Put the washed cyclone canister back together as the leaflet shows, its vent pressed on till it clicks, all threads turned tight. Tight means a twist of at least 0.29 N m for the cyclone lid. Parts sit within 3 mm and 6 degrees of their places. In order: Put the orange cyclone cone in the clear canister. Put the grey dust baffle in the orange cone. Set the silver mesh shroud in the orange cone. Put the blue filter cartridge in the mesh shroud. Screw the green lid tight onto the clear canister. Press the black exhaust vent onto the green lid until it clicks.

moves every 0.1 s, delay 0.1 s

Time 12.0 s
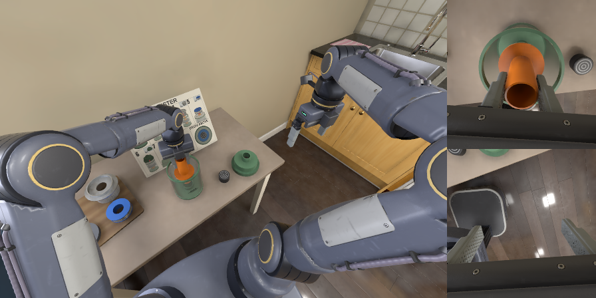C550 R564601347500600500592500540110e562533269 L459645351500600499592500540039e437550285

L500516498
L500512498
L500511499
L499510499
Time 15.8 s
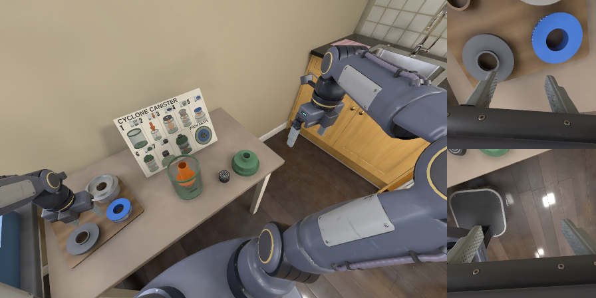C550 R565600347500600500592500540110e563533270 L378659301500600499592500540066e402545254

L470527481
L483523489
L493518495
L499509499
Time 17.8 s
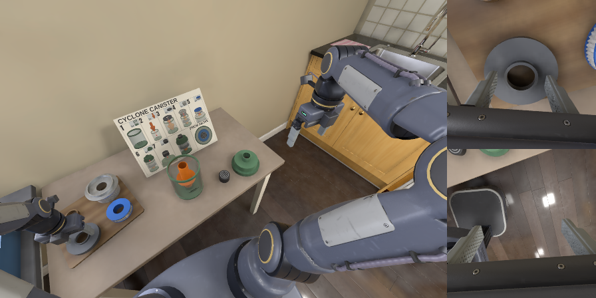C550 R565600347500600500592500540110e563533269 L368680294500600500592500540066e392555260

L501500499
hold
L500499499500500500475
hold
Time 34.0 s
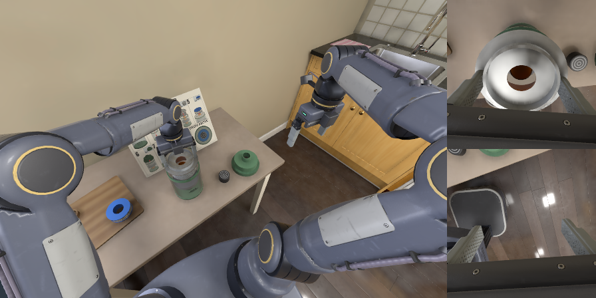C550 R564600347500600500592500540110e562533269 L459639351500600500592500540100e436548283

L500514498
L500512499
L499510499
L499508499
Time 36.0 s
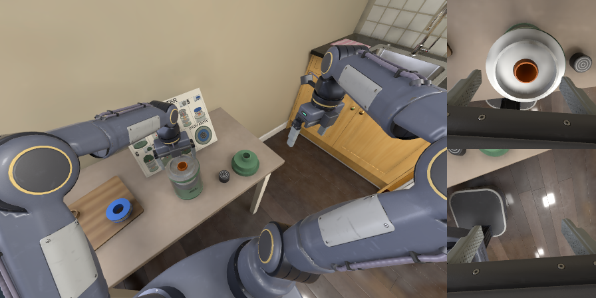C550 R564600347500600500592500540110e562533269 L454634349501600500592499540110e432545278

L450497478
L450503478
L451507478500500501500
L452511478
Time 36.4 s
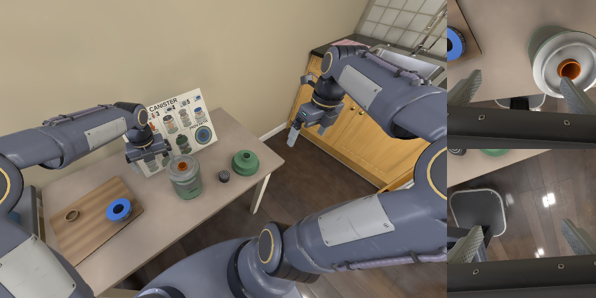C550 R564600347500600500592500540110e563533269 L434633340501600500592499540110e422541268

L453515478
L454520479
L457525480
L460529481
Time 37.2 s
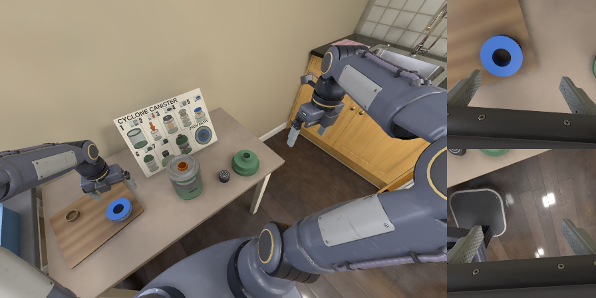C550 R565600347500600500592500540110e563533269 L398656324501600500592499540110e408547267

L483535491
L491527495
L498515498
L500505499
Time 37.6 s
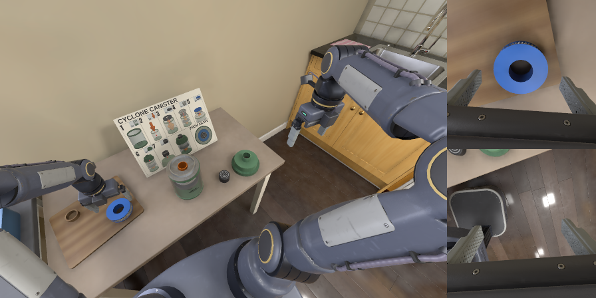C550 R565600347500600500592500540110e563533269 L392670322501600500592500540110e404552271

hold
L500499500
hold
hold
hold
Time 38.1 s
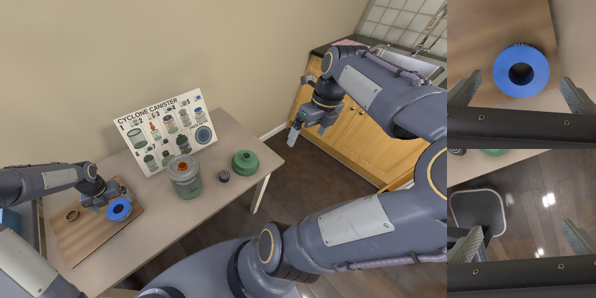C550 R565600347500600500592500540110e563533269 L392670322500600500592500540110e404552272

L501500500
hold
L501499499
hold
hold
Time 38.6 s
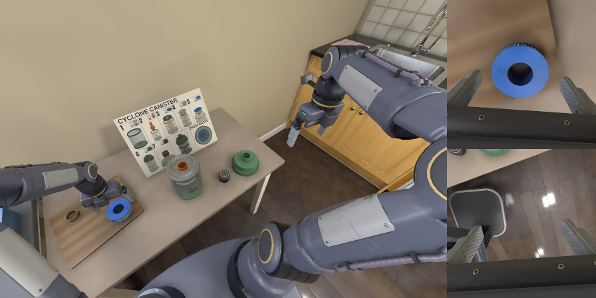C550 R565600347500600500592500540110e563533269 L392670322500600500592500540110e404552272

L500509498
L500519496
L500523496
L500519498
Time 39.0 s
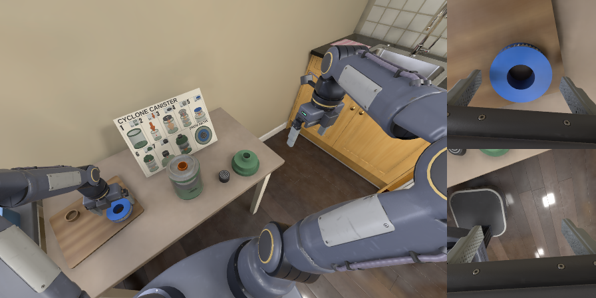C550 R565600347500600500592500540110e563533269 L392678321500600500592500540110e403555275

L500511499
hold
hold
L501499499500500500478
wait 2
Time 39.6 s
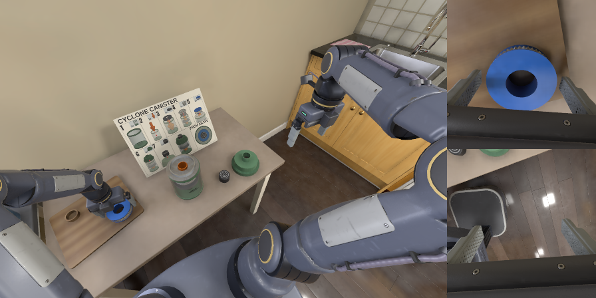C550 R565600347500600500592500540110e563533269 L392680321500600500591500540110e402557277

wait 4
L500499499500500500496
hold
hold
L500488500
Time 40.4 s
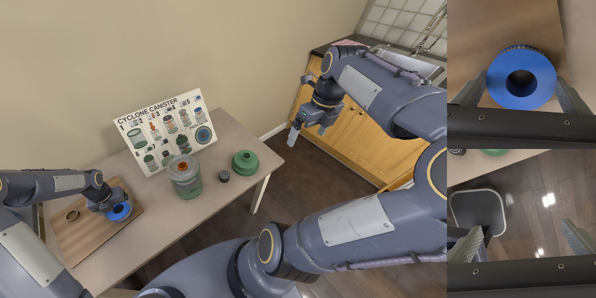C550 R565600347500600500592500540110e563533269 L392680321500600500591500540091e402557277

L502476501
L511463504
L520456507
L528454511
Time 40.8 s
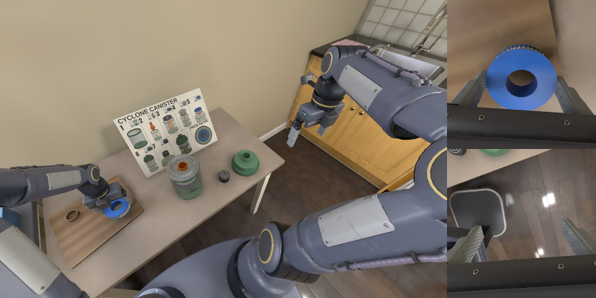C550 R565600347500600500592500540110e563533269 L396668322500600500592500540091e407549270

L532458514
L534459515
L536459515
L536461515
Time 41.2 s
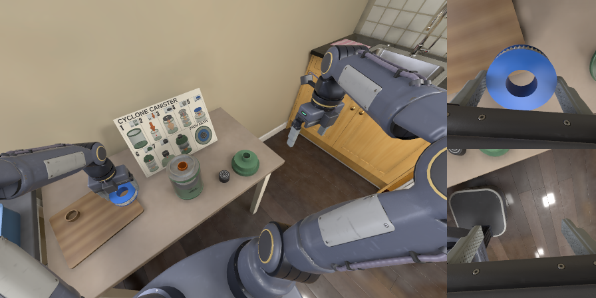C550 R565600347500600500592500540110e563533269 L409650328500600500591500540091e415543266

L537462516
L539465517
L541467518
L543471519
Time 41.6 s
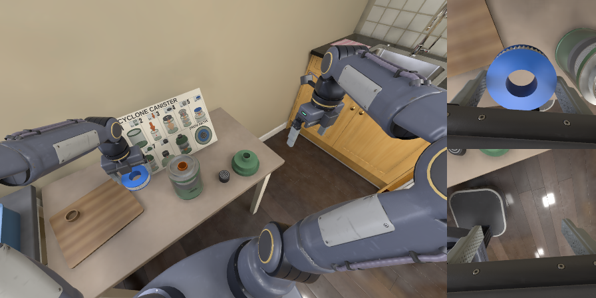C550 R564600347500600500592500540110e563533269 L428632337500600500591500540091e422540266

L545475519
L548483520
L548493521
L545506520
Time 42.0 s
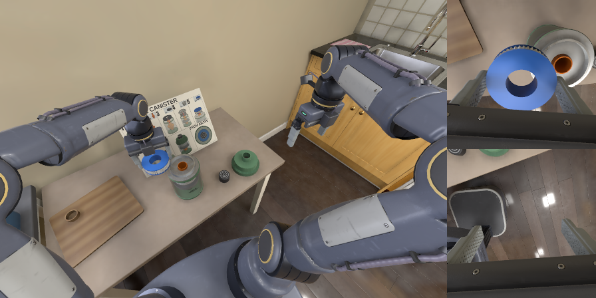C550 R564600347500600500592500540110e562533269 L445625345500600500591500540091e431542274

L539515517
L523520509
L509518503
L500511499
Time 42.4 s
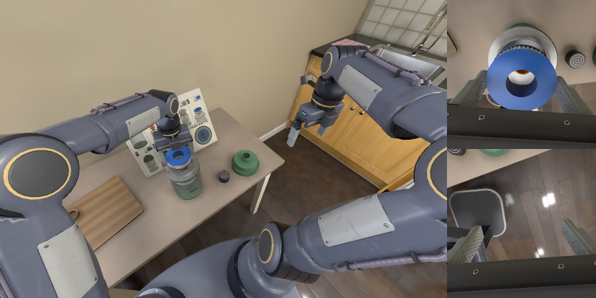C550 R564600347500600500592500540110e562533269 L459632351500600500592500540091e437546281

hold
hold
hold
hold
hold
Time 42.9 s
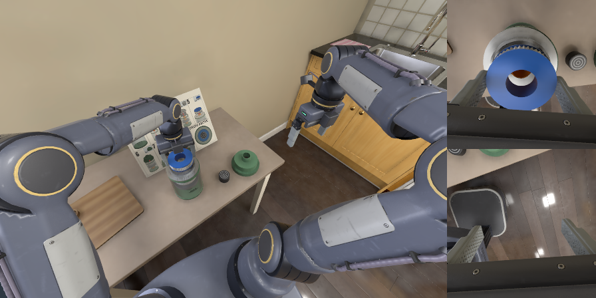C550 R564600347500600500592500540110e562533269 L459633351500600500591500540091e437546281

hold
L499499498
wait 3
L499505499
L498510499
L498513499
L499512499
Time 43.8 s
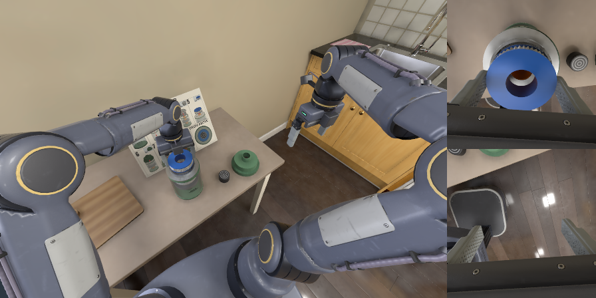C550 R564600347500600500592500540110e562533269 L459637351500600500592500540091e437547282

L499511499
L499509499
hold
L500501498
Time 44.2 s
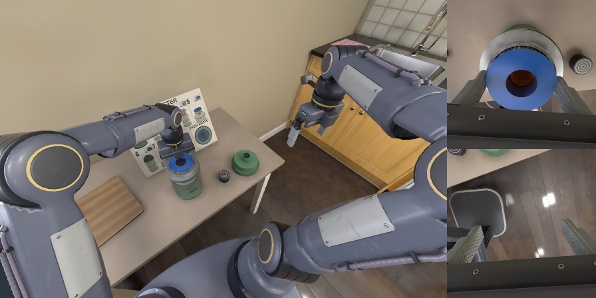C550 R564600347500600500592500540110e562533269 L459641351500600500591500540091e437548284

hold
hold
L500501499500500500519
hold
hold
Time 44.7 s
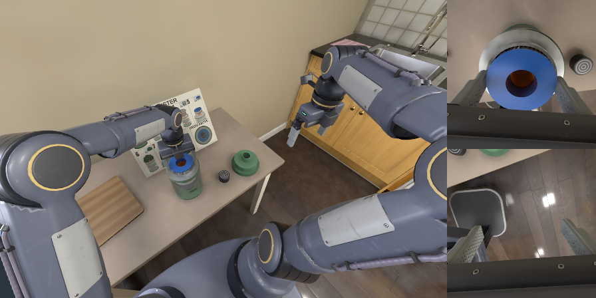C550 R564600347500600500592500540110e562533269 L459641351500600500591500540099e437548284

L499500499
hold
hold
R496503502500496500496 L500494499
R491511507500490500500 L500485499
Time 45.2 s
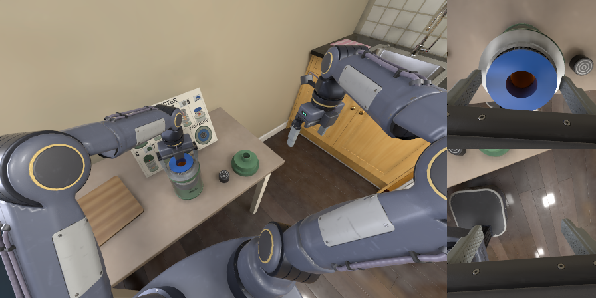C550 R564601347500600500591500541110e563533270 L459641351500600500591500540110e437548284

R483521514500481500489 L497474498502504500500
R476531521500472500500 L491464496505510501500
R472537526501467500482 L484467493509519502500
R470539527501465500500 L477482490513528503500
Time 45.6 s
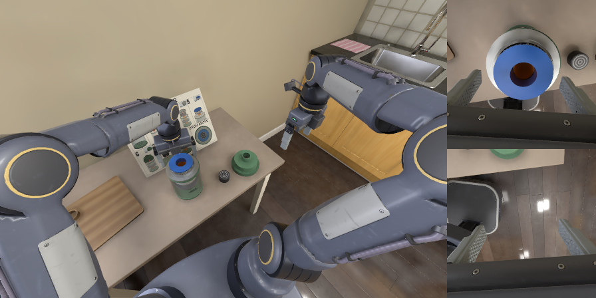C550 R556611355500600499574501568092e564534281 L456629351500600505595499531110e434543275

R470538527501465500493 L474497488516534502500
R470538527501465500500 L474505488517536500500
R471538527501466500492 L476509488517535498500
R471538527500466500500 L477510487516535495500
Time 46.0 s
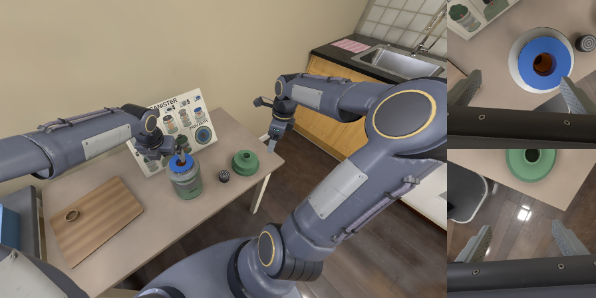C550 R542631369500600500524500597076e563539301 L445629346509595530597499475110e420539261

R472537527500467500493 L478509487515534494500
R472536526501467501500 L478508487514533492500
R474537524501469501495 L480508486512533491500
R479538520501475500500 L481507485510532490500e452528489
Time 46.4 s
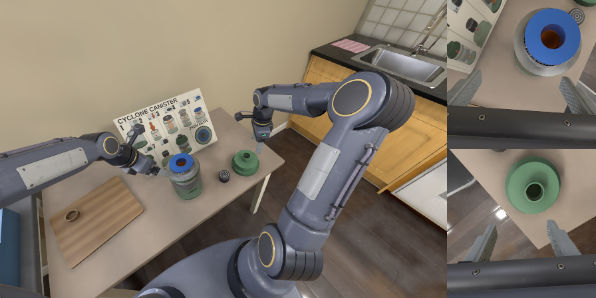C550 R532645378500600499481501598064e560548319 L437633341532587538577499437110e402544251

R485537514501482500500 L483506487509528491500e457529492
R492529507501491500500 L487504490507519492500
R499519501501497500500 L492502492504512495500
R501508499
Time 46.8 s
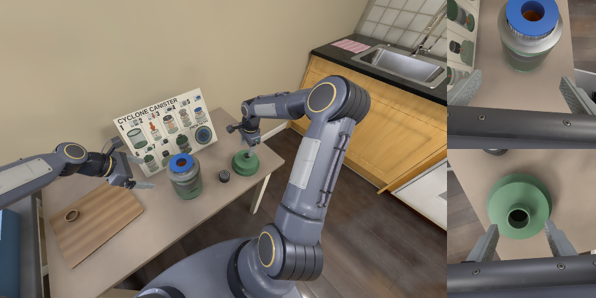C550 R527659384500600500459500591064e558555328 L431635336555577532551500414110e389554248

L500500498500502500500
hold
hold
hold
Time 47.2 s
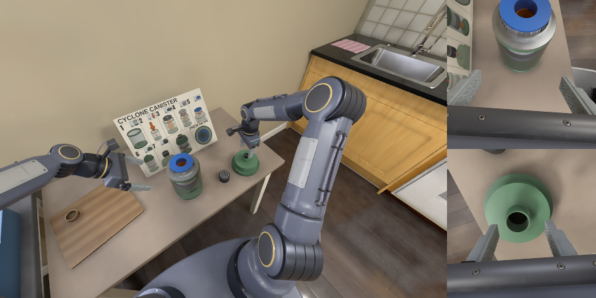C550 R527660384500600500459500591064e558555329 L430635336556577530548500412110e388554249

hold
L500500499
R501499498 L501500499
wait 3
R502505498
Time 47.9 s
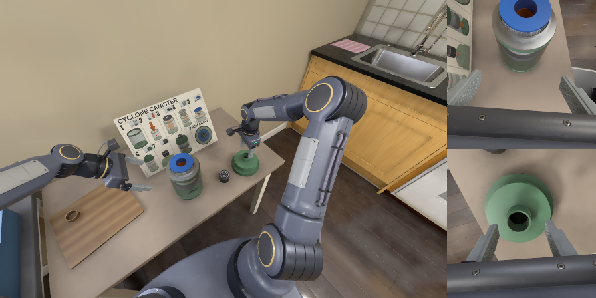C550 R527660384500600500459500591064e558555328 L431636336556577530548500412110e388554249

R504512496
R504519497
R502521498
R500518498
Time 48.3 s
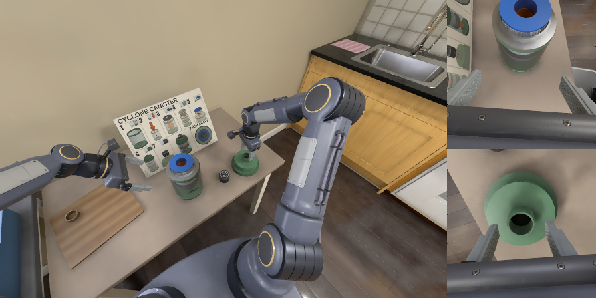C550 R528666383500600500459500591064e558557331 L431636336556577530548500412110e388554249

R500513498
R500507499
hold
hold
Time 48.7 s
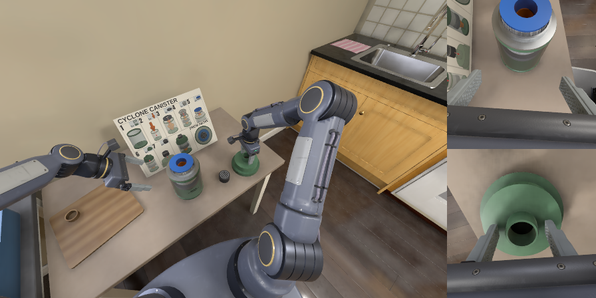C550 R528671383500600500459500591064e557559333 L431636336556577530548500412110e388554249

R500499499500500500471
hold
hold
hold
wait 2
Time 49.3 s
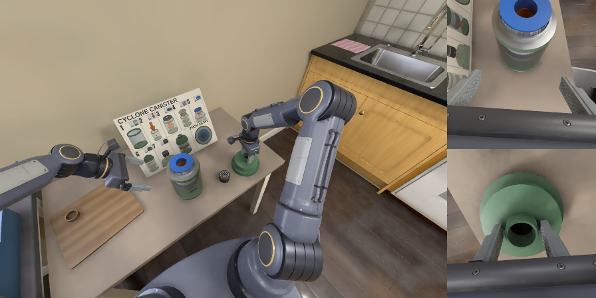C550 R528671383500600500459500591043e557559333 L431636336556577530548500412110e388554249

hold
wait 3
R500489499
R499477499500499500500
R492464496500495500500 L500499499
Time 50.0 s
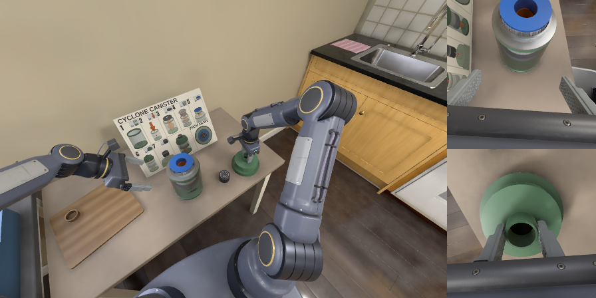C550 R528669382500600500459500591043e558557331 L431636336556577530548500412110e388554249

R484457492500490500500
R476455488500485500500
R470457486500482500500
R468460485500481500500
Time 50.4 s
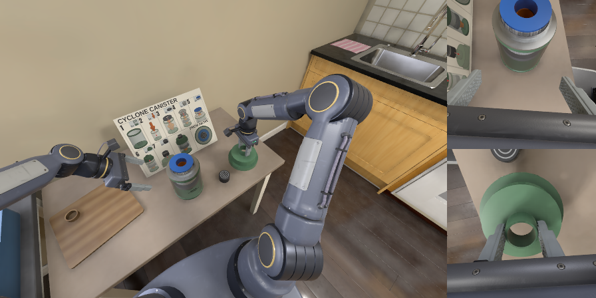C550 R520651379500600500444500583043e557550323 L431636336556577530548500412110e388554249

R468460485500481500500
R468460484500480501500
R467462484500480500500
R466463484500479500500
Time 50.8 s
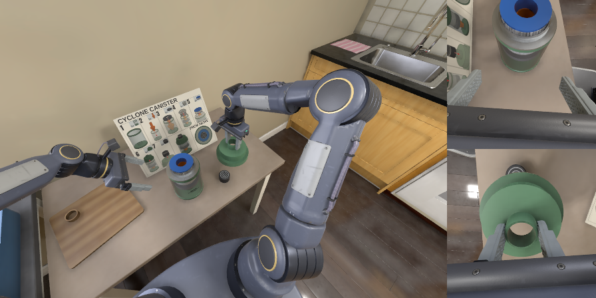C550 R504633372500600500420500560043e554545318 L431636336556577530548500412110e388554249

R464464483500478500500
R464467482500478500500
R462469482500477500500
R460474481500475500500
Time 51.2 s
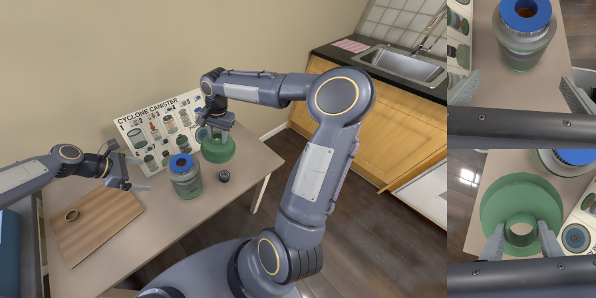C550 R491620365500600500406500535043e550544318 L431636336556577530548500412110e388554249

R457477480500473500500
R455485479500473500500
R455494479499473501500e475510516
R458505479500474501500e475512517
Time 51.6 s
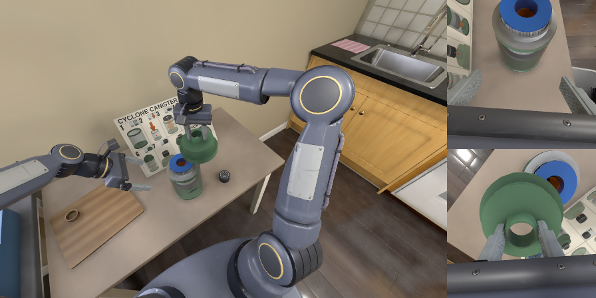C550 R472612357501600500400501496043e540546322 L431636336556577530548500412110e388554249

R465514483500478500500
R480518490500488500500
R492516496500495501500
R500510498
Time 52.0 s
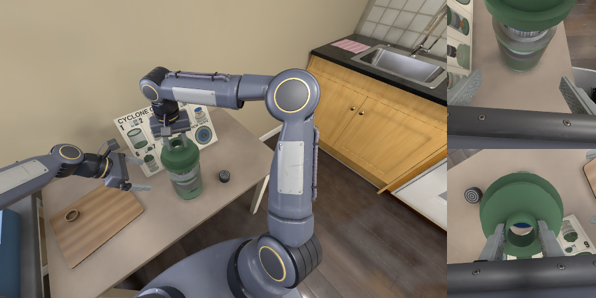C550 R459619351500600500405500469043e533550327 L431636336556577530548500412110e389554249

hold
hold
hold
R501509500 L505509502502500497500
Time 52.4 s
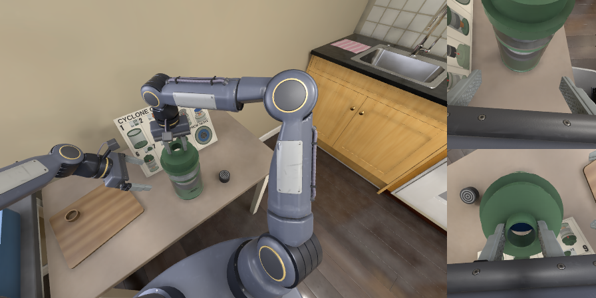C550 R459620351500600500405500469043e533550327 L431636336557576531548500412110e388554249

R501518500 L511519505503500493500
R501522501 L516528508505500490500
R501521500 L519533510506500489500
R501517500 L521533510506500489500
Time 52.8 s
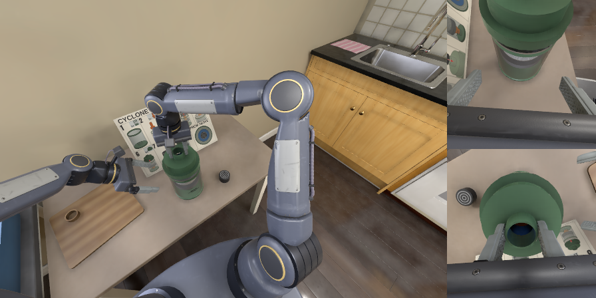C550 R459630351500600500405500469043e533552329 L438649340567565536547499412110e380567254

R501513499 L521529510506500491500
R501511499 L521524510504499494500
R501510499 L520517510502499497500
R502510499 L518512509501500499500
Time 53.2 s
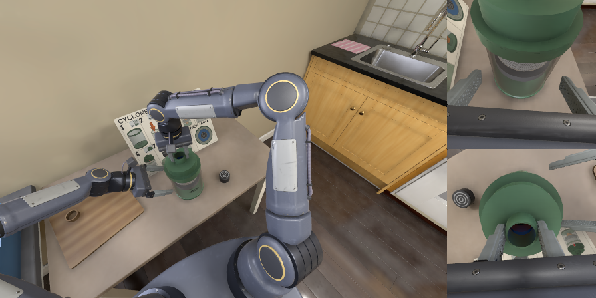C550 R460634352500600500405500469043e532553331 L446658344572557539548500412110e374582262

L516507507
L509504505
hold
hold
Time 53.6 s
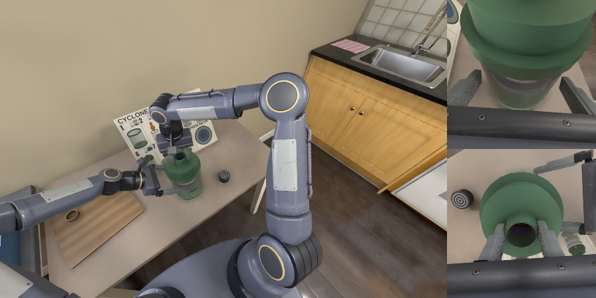C550 R460634352500600500405500469043e532553331 L449660346572557539548500412110e375584266

hold
hold
R500504500500511500500
R500504500500524500500
R499504501499538500500
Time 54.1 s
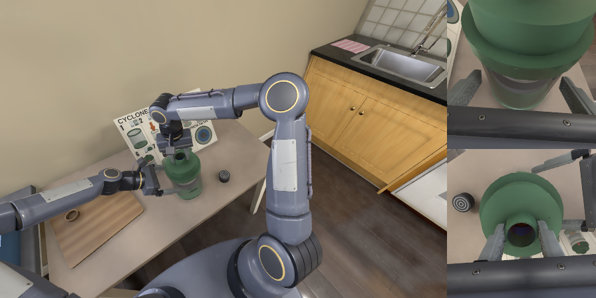C550 R460634352500600500401500486043e531552330 L449660346572557539548500412110e375584266

R499504501499549500500
R500504501500554500500
R500504500500554500500
R500504501500555501500
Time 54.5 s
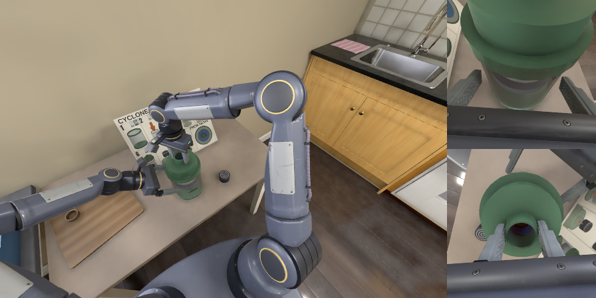C550 R459634352500600500418501557043e528549326 L449660346572557539548500412110e375584266

R501504501500554501500
R501504501500554500500
R501504501501554500500
R501504501501555500500
